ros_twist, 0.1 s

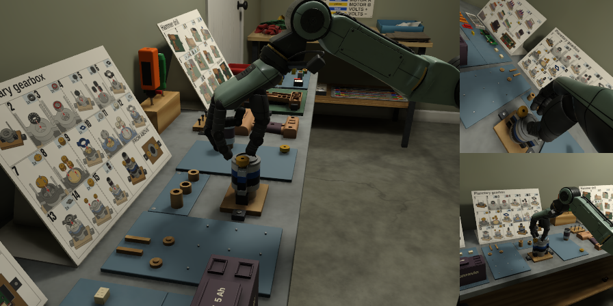R 585 -59 110, 0 0 -100, 100 -8 0, 25, tips 20 34 149, 30 78 150, 8 79 150, -13 48 80. Camera 753 659 437, -19 -89 -42, -98 21 0

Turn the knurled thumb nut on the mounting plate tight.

twist: {linear: {x: 0.049, y: 0.074, z: 0.001}, angular: {x: 0.00, y: 0.00, z: 0.00}}
gripper: {position: 0.025}
thumb: {thumb_x: 0.000, thumb_y: 0.000, thumb_z: 0.000}
index: {index_x: 0.000, index_y: 0.000, index_z: 0.000}
middle: {middle_x: 0.000, middle_y: 0.000, middle_z: 0.000}
ring: {ring_x: 0.000, ring_y: 0.000, ring_z: 0.000}
